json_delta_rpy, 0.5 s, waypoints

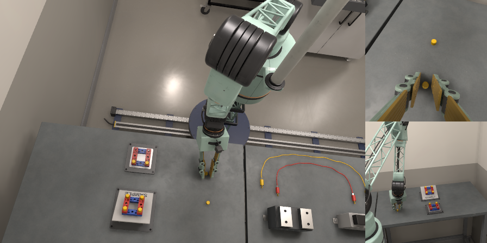R 214 577 32, -9 50 -86, 98 18 0, 29. Base. Camera 443 903 1226, -7 -43 -90, -99 -8 12

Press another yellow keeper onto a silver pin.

{"arm": {"position": {"x": 0.1, "y": 0.0, "z": -0.9}, "rotation": {"roll": 0.0, "pitch": -0.1, "yaw": 0.0}, "grip": 0.00}}
